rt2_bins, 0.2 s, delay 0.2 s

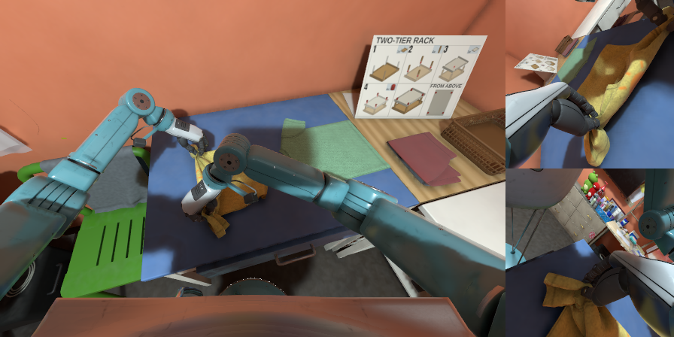R 340 130 833, 3 1 -100, -43 90 0, 0, tips 15 42 123, 23 55 125, 4 55 125. L 565 190 834, 8 0 -100, -8 100 0, 0, tips 17 -41 124, 21 -56 126, 5 -53 124. Base. Head 0 55. Camera 154 0 1316, 57 0 -82, 0 -100 0

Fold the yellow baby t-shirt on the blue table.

0 127 133 124 127 129 128 255 128 128 128 128 128 128 128 128 128 127 133 123 128 131 128 255 128 128 128 128 128 128 128 128 128 128 128 128 128 128
